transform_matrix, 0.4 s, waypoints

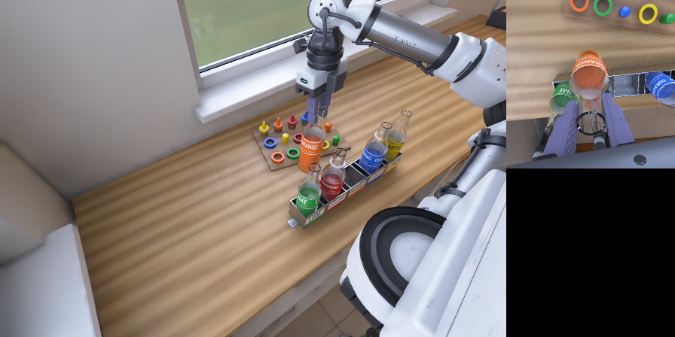R 538 -246 277, -7 1 -100, -8 -100 -1, 28. Base. Camera 288 197 661, 48 -44 -76, -71 -70 -4
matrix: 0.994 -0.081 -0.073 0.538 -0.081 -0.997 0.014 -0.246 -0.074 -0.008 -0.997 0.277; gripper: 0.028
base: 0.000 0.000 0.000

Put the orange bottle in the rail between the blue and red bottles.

matrix: 0.993 -0.096 -0.072 0.471 -0.096 -0.995 0.008 -0.315 -0.072 -0.001 -0.997 0.275; gripper: 0.000
